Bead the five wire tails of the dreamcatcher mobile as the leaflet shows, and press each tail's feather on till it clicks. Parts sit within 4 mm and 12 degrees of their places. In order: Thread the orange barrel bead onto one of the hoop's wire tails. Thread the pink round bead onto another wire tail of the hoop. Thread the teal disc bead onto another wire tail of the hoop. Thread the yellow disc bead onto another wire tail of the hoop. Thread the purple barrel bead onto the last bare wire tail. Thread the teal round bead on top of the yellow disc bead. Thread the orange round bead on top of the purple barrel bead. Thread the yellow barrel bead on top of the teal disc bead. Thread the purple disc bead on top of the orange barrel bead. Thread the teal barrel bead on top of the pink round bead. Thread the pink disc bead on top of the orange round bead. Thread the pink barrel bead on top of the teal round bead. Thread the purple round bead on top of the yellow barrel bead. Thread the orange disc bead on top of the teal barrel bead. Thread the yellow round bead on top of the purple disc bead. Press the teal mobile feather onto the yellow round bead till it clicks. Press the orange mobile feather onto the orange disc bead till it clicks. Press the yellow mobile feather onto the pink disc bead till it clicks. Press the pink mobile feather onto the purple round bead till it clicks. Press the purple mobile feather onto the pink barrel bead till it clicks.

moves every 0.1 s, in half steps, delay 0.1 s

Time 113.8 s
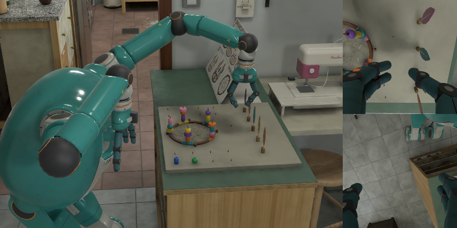C528 R465692557500600500518500598126t500425646i512574647m488574647e436654491 L568711674497600500600503501028t500523645i512478646m488478647e507648713

L546502518500492497500
L525502510
hold
hold
hold
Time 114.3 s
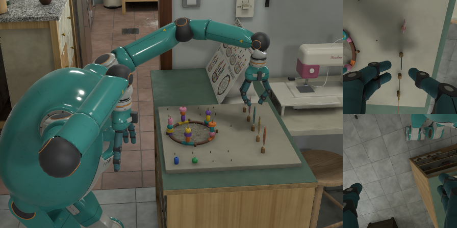C528 R465692556500600500518500598126t500425646i512574647m488574647e436654491 L579712678499600500600501508028t500523645i512478646m488478647e511652708

L504520498t500496500i500505500m500505500
L507542497
L506554499t500496500i500505500m500506500
L501552498t500496500i500505500m500506500
L500542500t500496500i500505500m500506500
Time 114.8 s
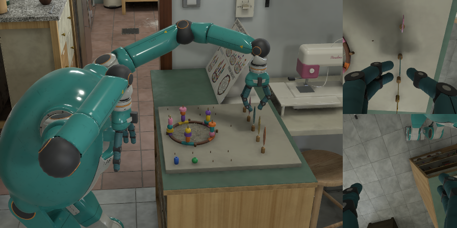C528 R465692556500600500518500598126t500425646i512574647m488574647e436654491 L580719678499600500600501508020t500520645i512482646m488482647e512655708

L500528500t500496500i500505500m500506500
L500516500t500496500i500505500m500506500
L500506500t500496500i500505500m500506500
L500502500t500496500i500505500m500506499
Lt500496500i500505500m500505499
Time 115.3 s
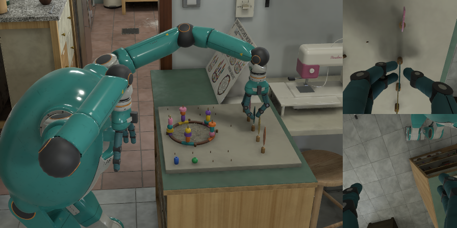C528 R465692556500600500518500598126t500425646i512574647m488574647e436654491 L580726678499600500600501508007t500514645i512489647m488491647e513657709

Lt500496500i500505500
Lt500496500i500504500m500502500
L500494500t500496498i500503498m500503498
L500486500t500487493i500510495m500511495
L500478500t500479487i500517490m500518490
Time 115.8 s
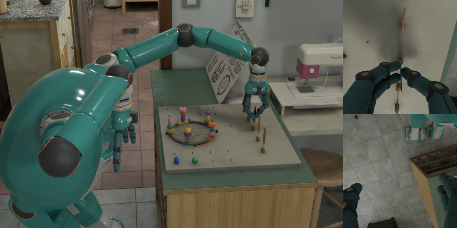C528 R465692556500600500518500598126t500425646i512574647m488574647e436654491 L580725678499600500600501508000t500510646i512494647m488494647e513657709

L498470499t500477486i500518490m500519489
L485464494t500478487m500519490
L468460487
L446454478499500502500m500520490e474460523
L428454473500500503500
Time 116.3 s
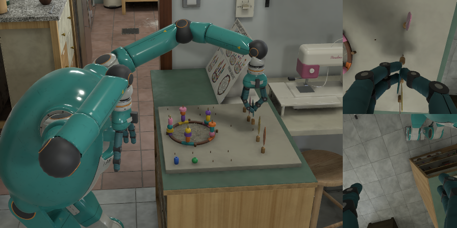C528 R465692556500600500518500598126t500425646i512574647m488574647e436654491 L576717676500600500600500508000t500508644i512495645m488495646e511653711

L417454467500500503500
L413460467499500504500
L413466467
L410472464499500504500
L408480463e475476514
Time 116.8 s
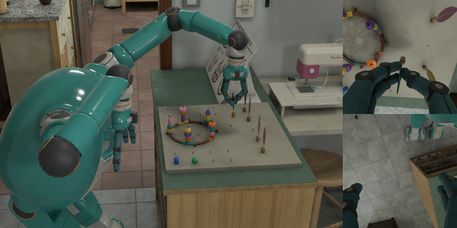C528 R465693556500600500518500598126t500425646i512574647m488574647e436654491 L555706668498600500600502508000t500508644i512495645m488496646e502644719

L408484463501500506500e477476511
L408490463e481482509
L410496464e484484505
L413502467499500504500
L420502467t500479488i500517492m500520488
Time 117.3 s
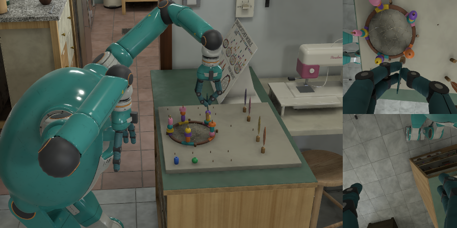C528 R465693556500600500518500598126t500425646i512574647m488574647e436654491 L530703657496600500600504508000t500508644i512495645m488496646e496638722

L437504474e504506501
L456502483
L479502492
hold
L500500500500500503500
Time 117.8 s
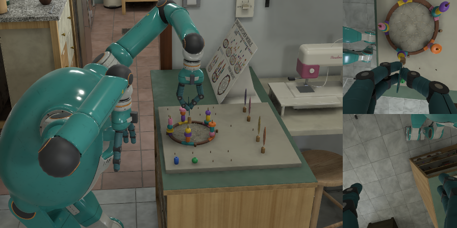C528 R465692556500600500518500598126t500425646i512574647m488574647e436654491 L516703651494600500599506508000t500508644i512495646m488496646e495638722

hold
hold
hold
L500504500499502502500
L500508500498504506500
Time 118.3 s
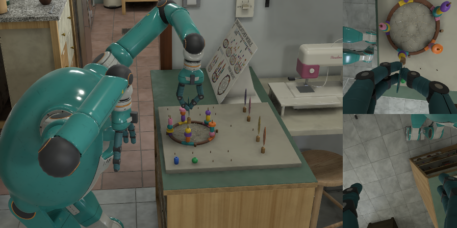C528 R465692556500600500518500598126t500425646i512574647m488574647e436654491 L515703651493600500599507508000t500508644i512495646m488496646e496638722

L500512500498506506500
L500512500499504504500
L498512499499502502500
L498512499
L500512500
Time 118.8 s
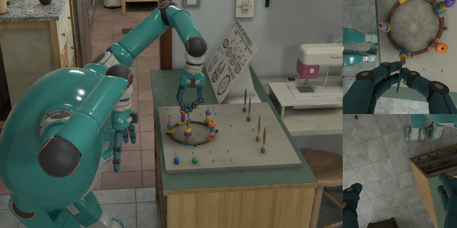C528 R465692556500600500518500598126t500425646i512574647m488574647e436654491 L515706651489599499599511505000t500508644i512495646m488496646e497639722

L502510501
L500510500
L500512500
L500514500
L500518500
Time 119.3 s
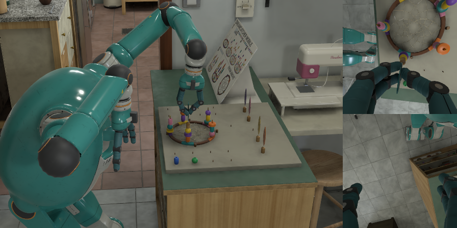C528 R465692556500600500518500598126t500425646i512574647m488574647e436654491 L515708651490599498599510505000t500508644i512495646m488496645e497640722

L500522500
L502522501
L502496501500500500500t500479488i500518491m500518491
hold
hold
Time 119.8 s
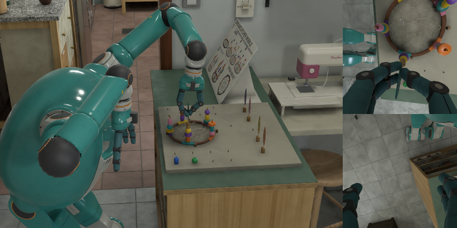C528 R465693556500600500518500598126t500425646i512574647m488574647e436654491 L515709651490599498599510504000t500507643i512495646m488496645e498641722

hold
hold
hold
L500498500502500501500t500485492i500513493m500513493
Lt500495498i500504498m500504498
Lt500501500i500499500m500499500
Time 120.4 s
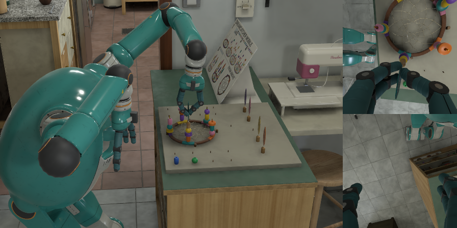C528 R465692557500600500518500598126t500425646i512574647m488574647e436654491 L515709651489599499599511505000t500507644i512495646m488496645e498641722

L500496500t500502500i500498500m500498500
L500490500t500503500i500497500m500497500
L500482500t500504500i500495500m500495500
L500464500t500514501i500486500m500486501
L504446498501500498500
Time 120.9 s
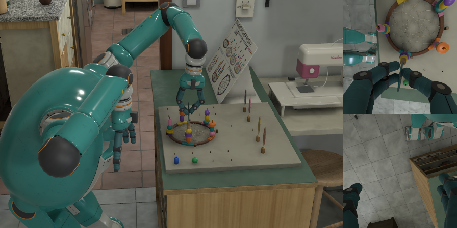C528 R465692556500600500518500598126t500425646i512574647m488574647e436654491 L515707651489599499599511505003t500512644i512491647m488492646e497640722

L518428496500498497500t500507501m500490501
L533422492500498497500m500495500
L561444487502500497500e509480464
L585474482502500497500e522490452
L594508479501498496500e532506452
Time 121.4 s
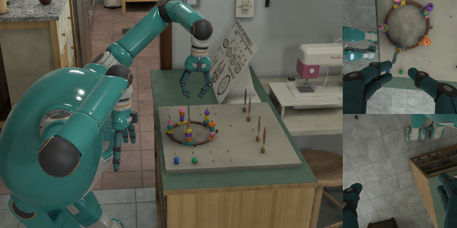C528 R465692557500600500518500598126t500425646i512574647m488574647e436654491 L523690650491600499599509506026t500522645i512479647m488479647e497635718

L594530479e537516453
L593538481501500496500
L594542479501500496500
L594544479499498494500
L591544480499498494500
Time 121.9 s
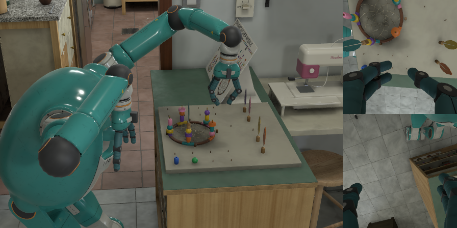C528 R465692557500600500518500598126t500425646i512574647m488574647e436654491 L548696645494600500600506506026t500522645i512479647m488479647e507640704

L591544480
L591544480501498496500
L587542482502498494500
L582538483
L565530485499500494500
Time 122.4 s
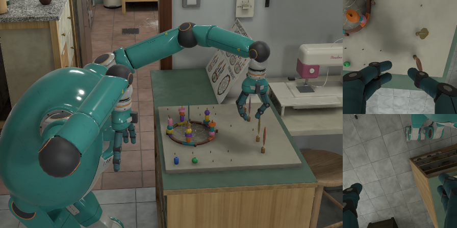C528 R465692556500600500518500598126t500425646i512574647m488574647e436654491 L573707640497600500600503508026t500522645i512479647m488479647e516651686

L546522491
L525512496
hold
hold
hold
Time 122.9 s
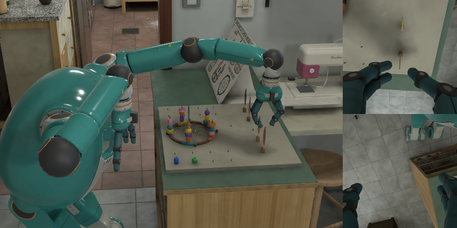C528 R465692556500600500518500598126t500425646i512574647m488574647e436654491 L583712638499600500600501508026t500522645i512479647m488479647e519659674

L500520500t500495500i500505500m500505500
L500542500
L500554503t500495500i500505500m500505500
L500550503500498500500t500495500i500505500m500505500
L500542500t500495500i500505500m500505500
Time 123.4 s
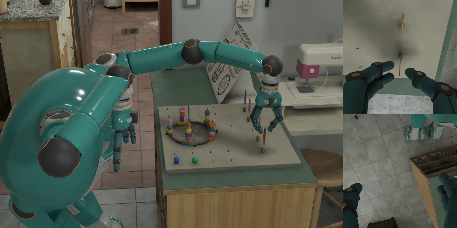C528 R465692556500600500518500598126t500425646i512574647m488574647e436654491 L583719638499600500600501508017t500517645i512483647m488483647e520662676

L501528498t500495500i500505500m500505500
L498514499t500495500i500505500m500505500
L500506500t500495500i500505500m500505500
Lt500495500i500505500m500505500
L500502500t500495500i500505500m500505500
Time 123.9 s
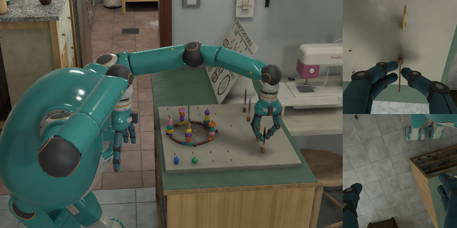C528 R465692556500600500518500598126t500425646i512574647m488574647e436654491 L583726638499600500600501508003t500510645i512490647m488490647e520665677

Lt500496499i500503499m500503499
L500500500t500487493i500510495m500510495
L500494500t500478487i500517491m500517491
L500488500t500476485i500519490m500519490
L500478500t500476485i500519490m500520490
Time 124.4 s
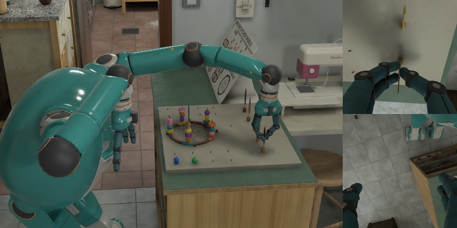C528 R465692556500600500518500598126t500425646i512574647m488574647e436654491 L583726638499600500600501508000t500506645i512493646m488493646e520664677

L497470500
L483464510t500477486
Re502500501 L464460519t500482490i500515493m500516492e488454548
L443458531500500503500t500484491i500513494m500515493e481444570
L425458539e472442586
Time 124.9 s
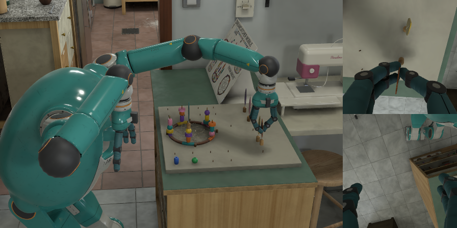C528 R465693556500600500518500598126t500425646i512574647m488574647e436654491 L580718640500600500600500509000t500506645i512494646m488493646e519658682

L416460545499500504500t500483490i500514493
L413466548t500480489i500516492m500517491
L414462547499500504500t500478487i500518491m500519490
L414466547501502506500t500477486i500519490m500520489
L416470545501502506500
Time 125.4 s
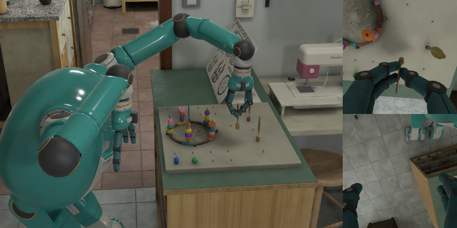C528 R465692556500600500518500598126t500425646i512574647m488574647e436654491 L558708651497600500600503509000t500506645i512494646m488493646e509645706

L423476541501500506500
L439488533
L459500522
L480502510t500479488i500517492m500518491
L495500504t500484491i500513494m500514493
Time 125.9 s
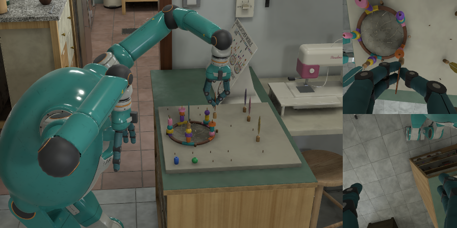C528 R465692557500600500518500598126t500425646i512574647m488574647e436654491 L539703660494600500599506508000t500506645i512494646m488493646e500643721

L500500500
L500500500499500502500
Lm500515493
hold
L500504503500494500500
